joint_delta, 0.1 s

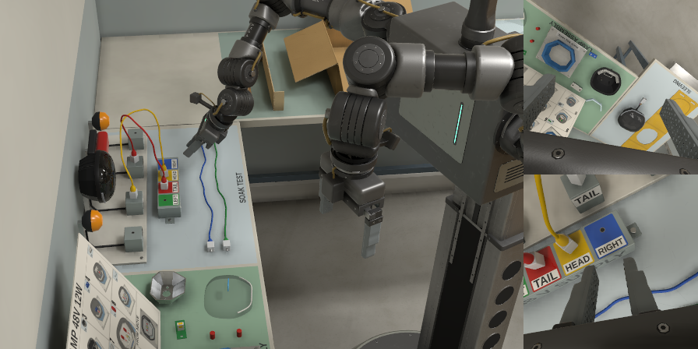R joints 69 80 -112 109 -23 -47 -44, 434 -595 95, 49 -37 -79, -61 -79 -1, 28. L joints 144 20 -135 84 -78 51 139, 539 274 539, 0 0 -100, 0 100 0, 110. Torso joints 857. Base. Camera 1126 1038 1397, -38 -68 -62, -87 48 1

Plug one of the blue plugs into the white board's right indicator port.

R563474509450233547823500 L500499499498500501498500 B500500500
